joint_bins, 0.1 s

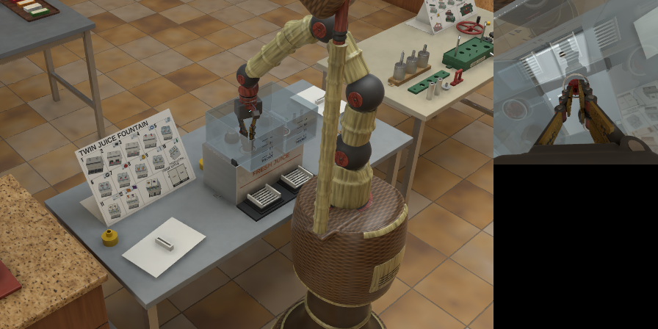R joints -9 -5 34 110 0 42 28, 455 67 241, -1 0 -100, 33 94 0, 12. Torso joints 192. Base. Camera -985 1368 1616, 59 -53 -61, -66 -75 1

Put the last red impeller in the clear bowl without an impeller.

128 128 129 128 128 127 128 14 128 128 128 128
